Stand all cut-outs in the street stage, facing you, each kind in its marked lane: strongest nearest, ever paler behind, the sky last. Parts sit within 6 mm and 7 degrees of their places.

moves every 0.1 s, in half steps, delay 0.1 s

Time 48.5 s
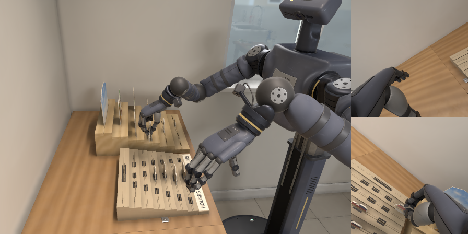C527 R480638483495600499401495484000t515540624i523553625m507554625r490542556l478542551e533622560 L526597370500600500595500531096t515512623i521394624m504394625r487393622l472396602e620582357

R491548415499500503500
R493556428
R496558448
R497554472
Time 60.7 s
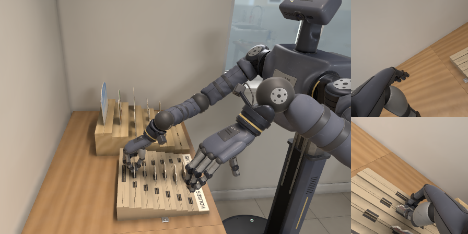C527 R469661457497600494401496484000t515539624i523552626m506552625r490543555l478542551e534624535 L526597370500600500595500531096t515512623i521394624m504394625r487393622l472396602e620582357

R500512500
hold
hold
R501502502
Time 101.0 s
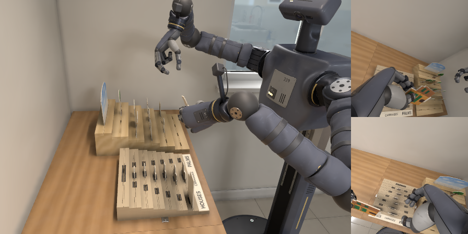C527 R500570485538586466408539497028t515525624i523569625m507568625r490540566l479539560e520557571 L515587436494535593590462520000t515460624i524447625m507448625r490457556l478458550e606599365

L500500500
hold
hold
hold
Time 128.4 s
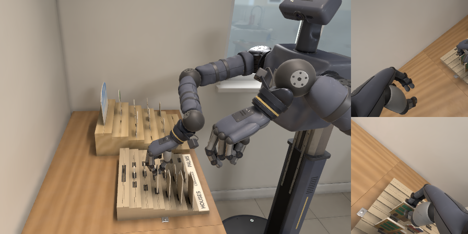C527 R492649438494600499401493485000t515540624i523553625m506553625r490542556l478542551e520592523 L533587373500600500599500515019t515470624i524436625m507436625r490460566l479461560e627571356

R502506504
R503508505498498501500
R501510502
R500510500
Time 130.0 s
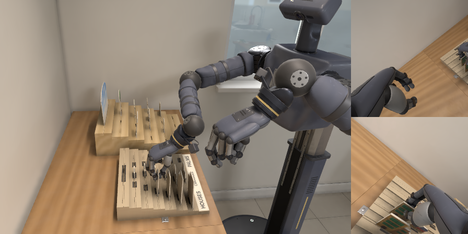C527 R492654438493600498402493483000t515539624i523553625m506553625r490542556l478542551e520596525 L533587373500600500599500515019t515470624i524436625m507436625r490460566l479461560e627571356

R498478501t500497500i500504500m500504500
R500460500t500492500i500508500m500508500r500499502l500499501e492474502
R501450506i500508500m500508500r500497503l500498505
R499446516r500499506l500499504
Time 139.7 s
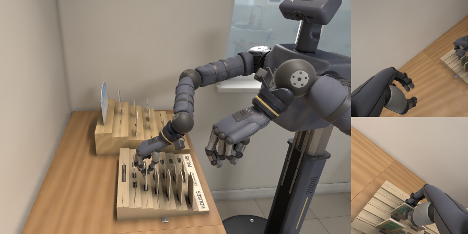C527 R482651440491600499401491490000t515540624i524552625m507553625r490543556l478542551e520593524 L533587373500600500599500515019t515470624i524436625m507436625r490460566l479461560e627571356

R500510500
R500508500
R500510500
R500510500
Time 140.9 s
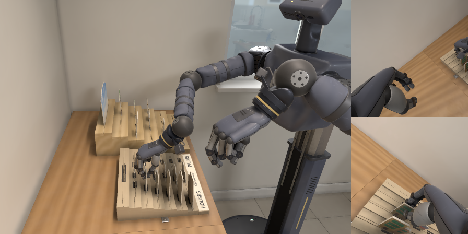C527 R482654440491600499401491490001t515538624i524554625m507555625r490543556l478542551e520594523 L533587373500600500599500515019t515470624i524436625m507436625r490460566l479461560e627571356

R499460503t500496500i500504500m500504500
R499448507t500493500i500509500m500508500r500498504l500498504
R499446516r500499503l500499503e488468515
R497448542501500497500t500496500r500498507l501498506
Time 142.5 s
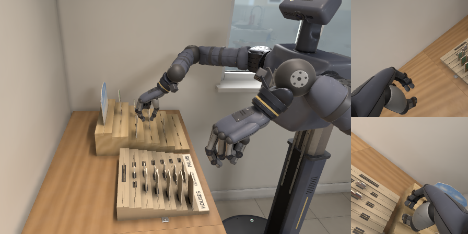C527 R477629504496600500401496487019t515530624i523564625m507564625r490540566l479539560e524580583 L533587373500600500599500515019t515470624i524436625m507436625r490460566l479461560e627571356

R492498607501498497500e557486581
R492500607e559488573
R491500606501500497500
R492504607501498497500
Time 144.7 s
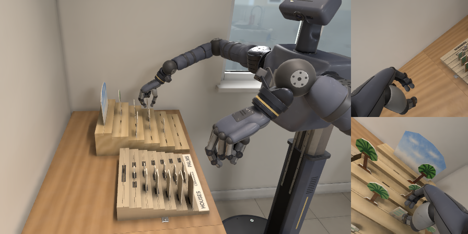C527 R472646570500600500401500484019t515530624i523564625m507564625r490540566l479539560e560576619 L533587373500600500599500515019t515470624i524436625m507436625r490460566l479461560e627572356

R501534502t500504500i500495500m499496500
R501526502t500504500i500495500m500496500
R500514500t500504500i500495500m500496500
R502504499502500499500t500504500i500495500m500496500
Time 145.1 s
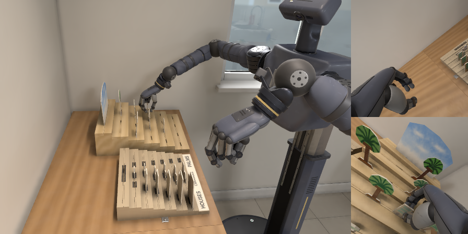C527 R472653571500600500401500484013t515533624i523560625m506561625r490540566l479539560e558578618 L533587373500600500599500515019t515470624i524436625m507436625r490460566l479461560e627572356

Rt500504500i500495500m500496500
R500498500500500500500t500504500i500494500m500496500
Rt500504500m500496500
Rt500499500i500498499m500496500
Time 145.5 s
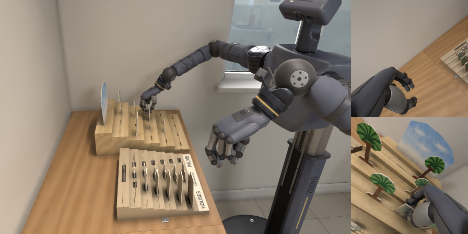C527 R472654570500600500401500484002t515537624i524554626m506555625r490540566l479539560e558578618 L533587373500600500599500515019t515470624i524436625m507436625r490460566l479461560e627572356

Rt500504498i499496498m500499499
Rt501511496i498494498m500498498r500500498l500501498
R500496500t502518493i498492497m499496497r500500497l501500497
R500480500i498491496m499494497r500500497l501501497
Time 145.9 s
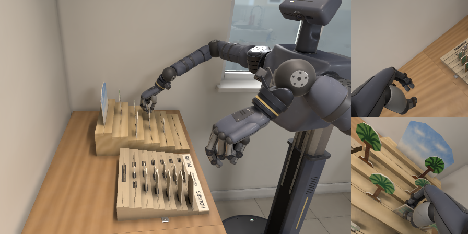C527 R472654571500600500401500484000t515538624i524552626m506553624r490540565l479539559e558578618 L533587373500600500599500515019t515470624i524436625m507436625r490460566l479461560e627572356

R500462500i498490496r500500497l501501497
R500442500r500500497
R500428500r500500497l500500498
R501412497r500500497l500500498
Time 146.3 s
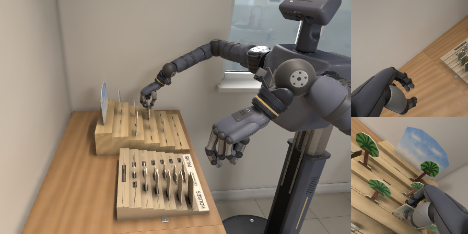C527 R472646571500600500401500484000t515539624i525551626m506553624r490540561l479540555e560576619 L533587373500600500599500515019t515470624i524436625m507436625r490460566l479461560e627572356

R500404491
R500414478500500500500r500501498l500501498
R500432460
R499448431499500503500e465494484
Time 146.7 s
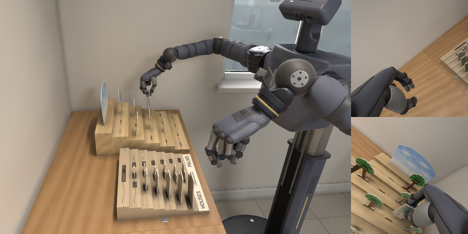C527 R472629569500600500401500484000t515539624i525551626m506553624r490540559l479540553e561574620 L533587373500600500599500515019t515470624i524436625m507436625r490460566l479461560e627572356

R497462410r499501499l500501498e449494474
R498478398e439498464
R500490394e436502458
R500498393501500502500r500501499e435504452
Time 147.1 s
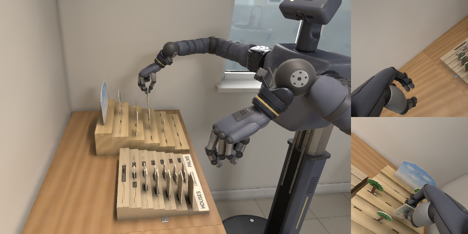C527 R471619550499600500401499484000t515539624i525551626m506553624r490542557l478542551e551573614 L533587373500600500599500515019t515470624i524436625m507436625r490460566l479461560e628571356

R500502393e434504446
R500508394
R499510395
R500514394499500503500
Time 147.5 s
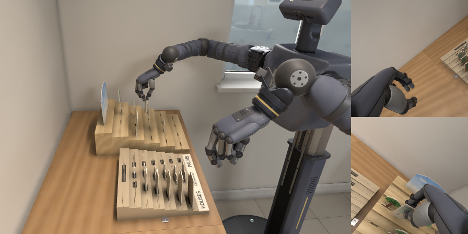C527 R471619527498600500401498484000t515539624i525551626m506553624r490542556l478542551e537574602 L533587373500600500599500515019t515470624i524436625m507436625r490460566l479461560e627571356

R500516394
R499516395e449508416
R499518395e453506412
R501522396499500503500e460510413
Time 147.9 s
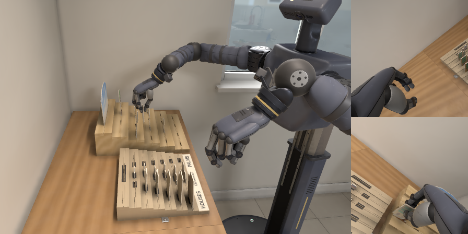C527 R471622504497600500401497484000t515539624i525551626m506553624r490542556l478542551e525577585 L533587373500600500599500515019t515470624i524436625m507436625r490460566l479461560e628571356

R501524396e467510412
R500522397
R500524397
R500530399499500503500
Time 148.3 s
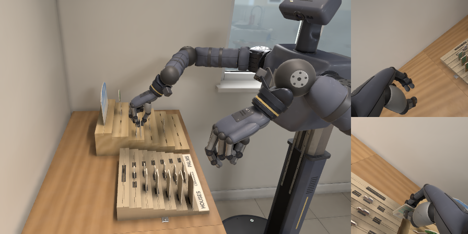C527 R471627481496600500401496484000t515539624i525551626m506553624r490542556l478542551e517579564 L533587373500600500599500515019t515470624i524436625m507436625r490460566l479461560e627571356

R500530399
R501534401499500503500e499516400
R500538403e506514405
R499542413
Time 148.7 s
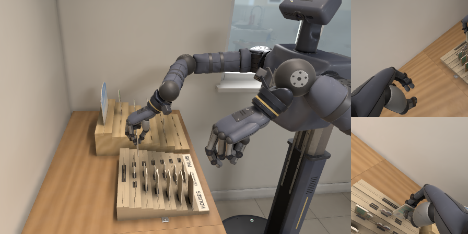C527 R471633461495600500401495484000t515539624i525551626m506553624r490542556l478542551e515583542 L533587373500600500599500515019t515470624i524436625m507436625r490460566l479461560e627571356

R499546427
R500548451
R500546473499500503500
R500540491
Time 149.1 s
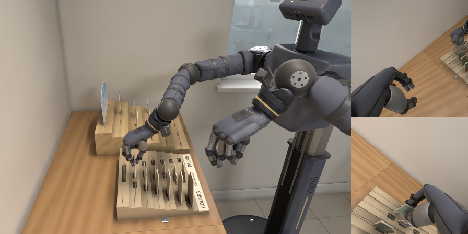C527 R471643443495600500401495484000t515539624i525551626m506553624r490542556l478542551e518588525 L533587372500600500599500515019t515470624i524436625m507436625r490460566l479461560e627571356

R500530500i496490496r500501500
R501518502
hold
R500500500
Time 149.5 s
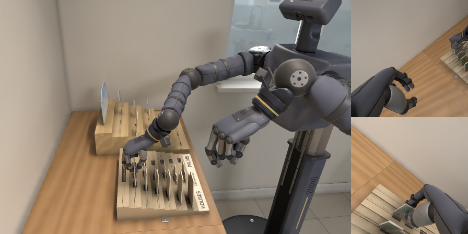C527 R471651441494600500401494485000t515539624i523551626m506553624r490543556l478542551e520592523 L533587373500600500599500515019t515470624i524436625m507436625r490460566l479461560e627571356

hold
hold
R500502504499506503500
R501506506496512506500
R502510504
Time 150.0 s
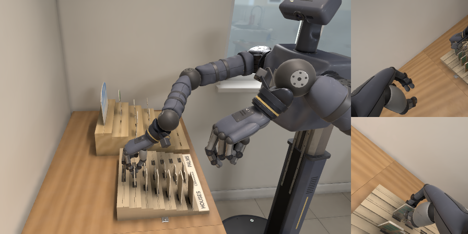C527 R471651441493600500401493485000t515539624i523551626m506553624r490543556l478542551e520592523 L533587373500600500599500515019t515470624i524436625m507436625r490460566l479461560e627571356

R501512502
R500510500500502500500e501496497
R500510500
R500508500
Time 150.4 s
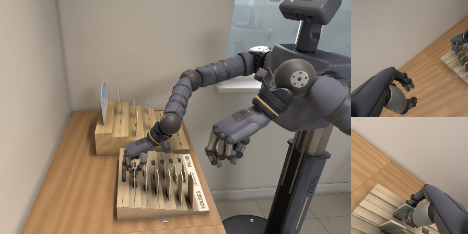C527 R471653442491600498401491490000t515539624i523551626m506553624r490543556l478542551e520593523 L533587373500600500599500515019t515470624i524436625m507436625r490460566l479461560e627571356

R500510500
R500510500
R501508502
R501504502
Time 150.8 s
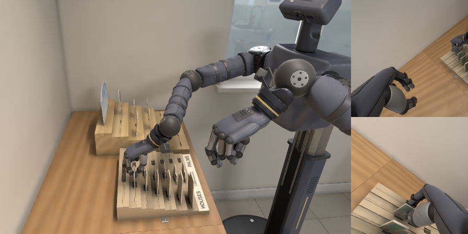C527 R471656442491600499401491491000t515539624i523551626m506553624r490543556l478542551e521594522 L533587373500600500599500515019t515470624i524436625m507436625r490460566l479461560e627571356

hold
hold
R498506501t501508498i499495498m500497499
Rt500499500i500499500m500499500
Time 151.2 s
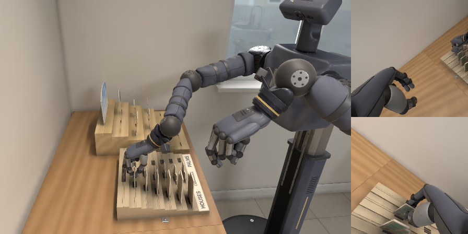C527 R471656442491600498401491491000t515539623i523551626m506553624r490543556l478542551e521594522 L533587373500600500599500515019t515470624i524436625m507436625r490460566l479461560e627571356

R500504500t500499500i500502500m500502500
R501500502t500498500i500503500m500503500
R498482501t500497500i500507501m500504500
R498460501t500492500i500512500m500508500r500499502l500499501
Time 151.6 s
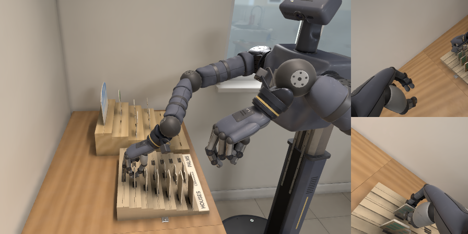C527 R471656442491600499401491491002t514537624i523553626m506555624r490543556l478542551e521594522 L533587373500600500599500515019t515470624i524436625m507436625r490460566l479461560e627571356

R499448507t500493500r500500504l501498505
R497448517i500505499m500505501r500499504l500499504
R488446542502498499500m500503501l501498504
R480444566501498497500i501500500r500497504l500499504e481466568
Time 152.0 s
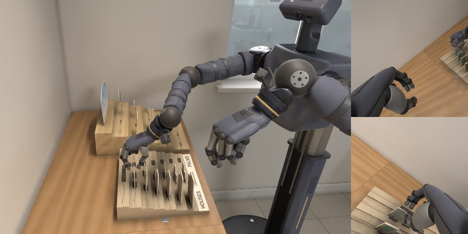C527 R471648443491600499401491491018t514530624i523564626m506562625r490543559l479540554e519590525 L533587372500600500599500515019t515470624i524436625m507436625r490460566l479461560e627571356

R474448585i501500500r500498505l500499504e482464585
R473454592501498497500r500498503
R474460594501498497500r500500502
R474462594501498497500l501500501
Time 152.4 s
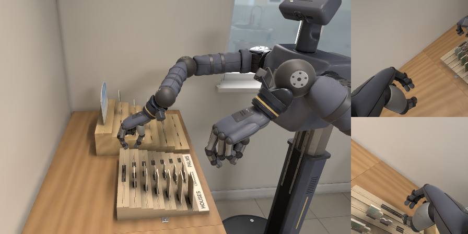C527 R466636458492600499401492490020t515529624i524564626m506564625r490540564l478539558e515583542 L533587373500600500599500515019t515470624i524436625m507436625r490460566l479461560e627571356

R472466595500498496500e506476587
R471468598
R471468598501500497500
R471470598501498497500
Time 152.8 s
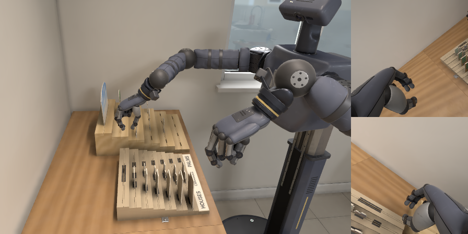C527 R460628479494600499401494488020t514529624i524564626m506564625r490540566l479539560e516579561 L533587373500600500599500515019t515470624i524436625m507436625r490460566l479461560e627572356

R472472599501498497500
R472474599501498497500e525484568
R471476598e524482562
R472478599501500497500e526486556 Le500500500
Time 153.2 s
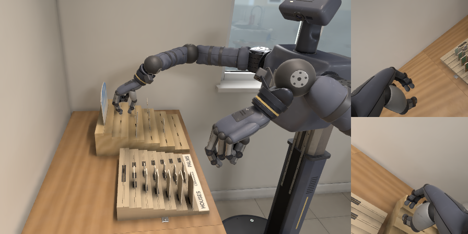C527 R454622500496600499401496487020t514529624i524564626m506564625r490540566l479539560e521576577 L533587373500600500599500515019t515470624i524436625m507436625r490460566l479461560e627571356

R472480599501498497500e525492550
R469476599
R471482602501498497500
R471482602
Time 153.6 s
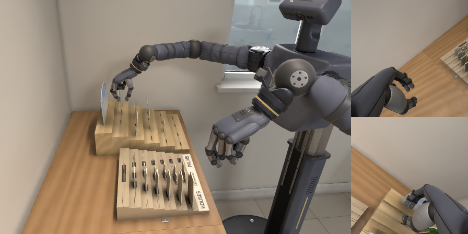C527 R447616525497600500401497486020t514529624i524564626m506564625r490540566l479539560e527574589 L533587373500600500599500515019t515470624i524436625m507436625r490460566l479461560e628571356

R470486600501500497500
R471490598501500497500
R473494597501498497500
R474498591e510494515
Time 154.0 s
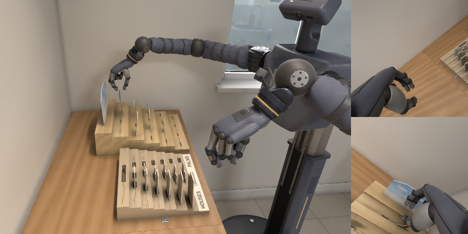C527 R441613544499600500401499485020t514529624i524564626m506564625r490540566l479539560e531574595 L533587373500600500599500515019t515470624i524436625m507436625r490460566l479461560e628571356

R478506576
R484514557
R491526531
R496530511
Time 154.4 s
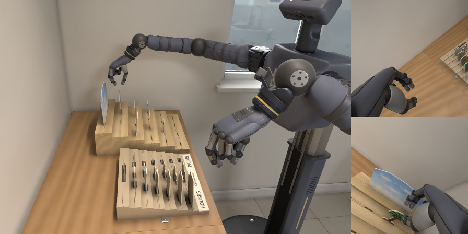C527 R436614562500600500401500484020t514529624i524564626m506564625r490540566l479539560e533574598 L533587373500600500599500515019t515470624i524436625m507436625r490460566l479461560e628571356

R499520503
R500506500
hold
hold
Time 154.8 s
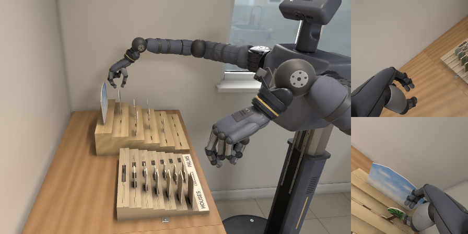C527 R435619565500600500401500484020t514529624i524564626m506564625r490540566l479539560e533575598 L533587373500600500599500515019t515470624i524436625m507436625r490460566l479461560e628571356

hold
R500514500
R500530500
R501538502
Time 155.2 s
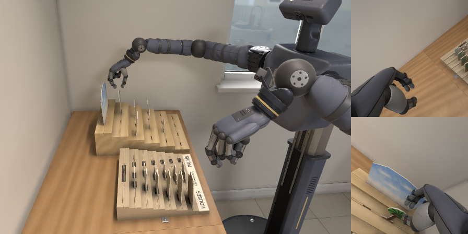C527 R435619565500600500401500484020t514529624i524564626m506564625r490540566l479539560e533575598 L533587373500600500599500515019t515470624i524436625m507436625r490460566l479461560e628571356

R501538502t501503501i500495500m501496500
R500534500t501504501i500494500m501495500
R502524499t500504500i500494500m500495500
R502514499t500506500i500494500m500494500
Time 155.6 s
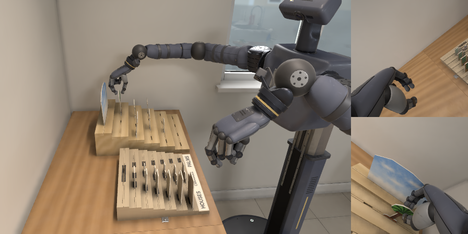C527 R435627565500600500401500484017t515530624i524562626m506562626r490540566l479539560e534578598 L533587373500600500599500515019t515470624i524436625m507436625r490460566l479461560e628571356

Rt500505500i500494500m500494500
Rt500505500i500493500m500494500
Rt500505500m500494500
Rt500503499i499497499m500498499
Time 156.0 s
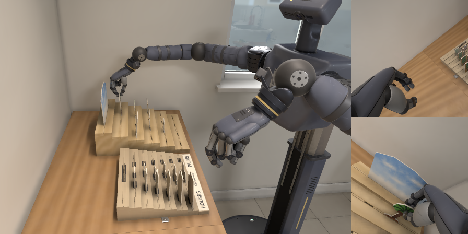C527 R435630565500600500401500484003t515537625i524554626m507555626r490540566l479539560e534579598 L533587373500600500599500515019t515470624i524436625m507436625r490460566l479461560e628571356

Rt501508497i498495498m499497498l500500499
Rt501515494i498493497m499495496r500500497l500500498
Rt502518493i498491496m499493496l501500497
R500498500r500500497
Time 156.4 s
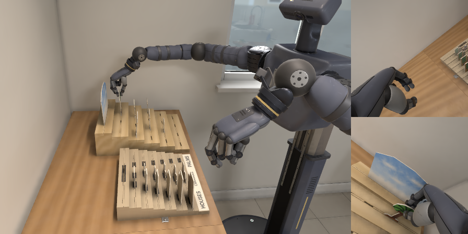C527 R435630565500600500401500484000t515538624i524552626m506552625r490540565l479539559e534579598 L533587373500600500599500515019t515470624i524436625m507436625r490460566l479461560e628571356

R500484500i497491496r500500497l501501497
R500466500r500500497
R503446496r500500497l500500498
R508432494r500500497l500500498e503470505
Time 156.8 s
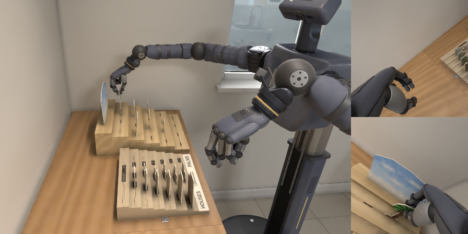C527 R435626565500600500401500484000t515539624i524552625m506552625r490540561l479540555e534578598 L533587373500600500599500515019t515470624i524436625m507436625r490460566l479461560e628571356

R523424479
R542424463501500502500
R558436451r500501499l500501498
R570454440498500501500
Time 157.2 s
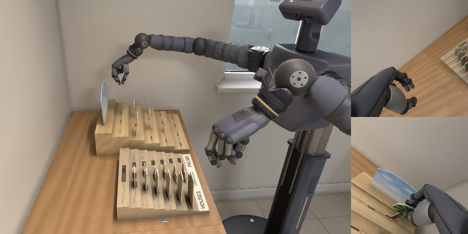C527 R440611561499600500401499484000t515539624i523552625m506552625r491540558l479540553e536572600 L533587373500600500599500515019t515470624i524436625m507436625r490460566l479461560e628571356

R578474432498500501500
R578488429r499501499l500501499
R578498427500500500500
R580506428
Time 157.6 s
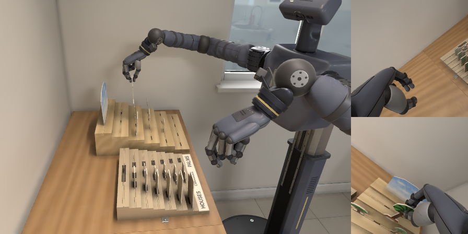C527 R454604548498600500401498484000t515539624i523552625m506552625r491541557l479541551e540571605 L533587373500600500599500515019t515470624i524436625m507436625r490460566l479461560e627571356

R580514428500500500500r500502499e499496498
R578518429
R578524429498498501500
R578528432
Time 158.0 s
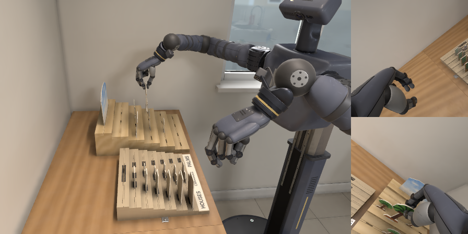C527 R474606531497600500401497485000t515539624i523552625m506552625r490543556l478541551e539571604 L533587373500600500599500515019t515470624i524436625m507436625r490460566l479461560e628571356

R576534433500500500500
R574538433
R574542433500500500500e466512459
R572546434e462510452
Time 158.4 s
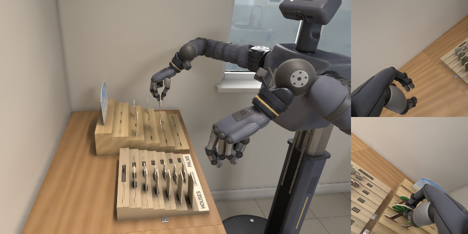C527 R488612518496600500401496484000t515539624i523552625m506552625r490543556l478541551e535573599 L533587373500600500599500515019t515470624i524436625m507436625r490460566l479461560e628571356

R568554439
R565562442498500501500
R558568451499500503500
R547572460
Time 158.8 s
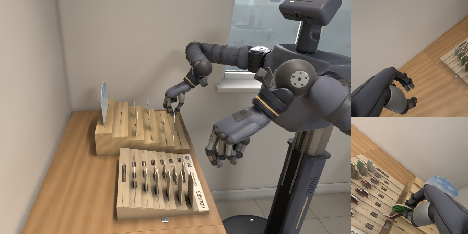C527 R506625503495600499401495484000t515539624i523552625m506552625r490543556l478541551e527578588 L533587373500600500599500515019t515470624i524436625m507436625r490460566l479461560e627571356

R531568473
R517558485
R506548495e500520491
R502538499
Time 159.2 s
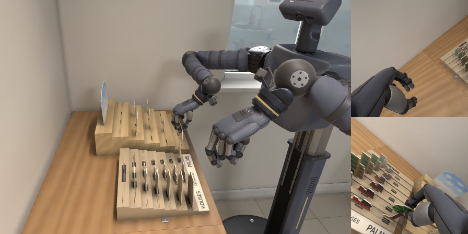C527 R513640496494600500401494484000t515539624i523552625m506552625r490543556l478541551e523587580 L533587373500600500599500515019t515470624i524436625m507436625r490460566l479461560e627571356

R501522502
R500508500
Rt501517494
R500500500
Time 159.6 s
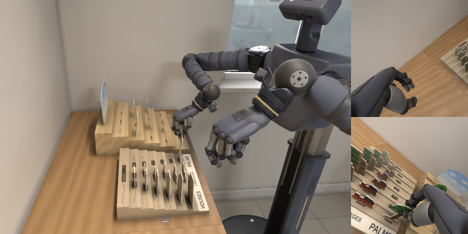C527 R513645496494600499401494484000t515539624i523552625m506552625r490543556l478541551e524589579 L533587373500600500599500515019t515470624i524436625m507436625r490460566l479461560e628571356

hold
R501498502501502502500
R501496502502506504500
R502500499
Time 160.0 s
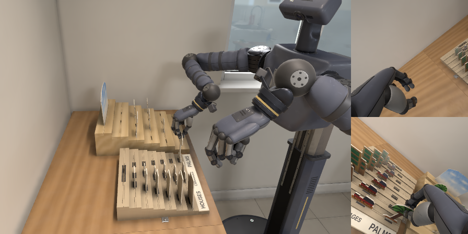C527 R513645496494600500401494485000t515539624i523552625m506552625r490543556l478541551e524589579 L533587373500600500599500515019t515470624i524436625m507436625r490460566l479461560e628571356

R502506499
R500510500
R498510501
R500508500
